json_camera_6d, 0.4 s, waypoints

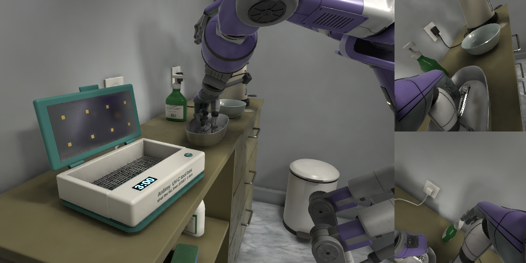R 56 -281 850, -2 95 30, -94 -12 31, 96, tips 15 -12 123, 21 106 124, 4 106 125, -13 107 122. L 34 -16 869, -2 95 31, 36 29 -89, 48, tips 15 -4 125, 15 -90 125, 6 -44 74, -10 -40 66. Camera 991, 2 -95 -30
{"right": {"position": [0.056, -0.281, 0.850], "rotation": [-0.336, 0.280, -0.899, -0.942, -0.121, 0.314], "gripper": 0.096, "thumb": [0.015, -0.012, 0.123], "index": [0.021, 0.106, 0.124], "middle": [0.004, 0.106, 0.125], "ring": [-0.013, 0.107, 0.122]}, "left": {"position": [0.034, -0.016, 0.869], "rotation": [0.933, -0.094, 0.349, 0.360, 0.292, -0.886], "gripper": 0.048, "thumb": [0.015, -0.004, 0.125], "index": [0.015, -0.090, 0.125], "middle": [0.006, -0.044, 0.074], "ring": [-0.010, -0.040, 0.066]}}

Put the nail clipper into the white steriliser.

{"right": {"position": [0.056, -0.281, 0.849], "rotation": [-0.336, 0.280, -0.899, -0.942, -0.121, 0.314], "gripper": 0.096, "thumb": [0.015, -0.012, 0.123], "index": [0.021, 0.106, 0.124], "middle": [0.004, 0.106, 0.125], "ring": [-0.013, 0.107, 0.122]}, "left": {"position": [0.046, -0.016, 0.870], "rotation": [0.959, -0.068, 0.274, 0.282, 0.299, -0.912], "gripper": 0.048, "thumb": [0.015, -0.004, 0.125], "index": [0.015, -0.090, 0.126], "middle": [0.006, -0.044, 0.075], "ring": [-0.010, -0.040, 0.067]}}
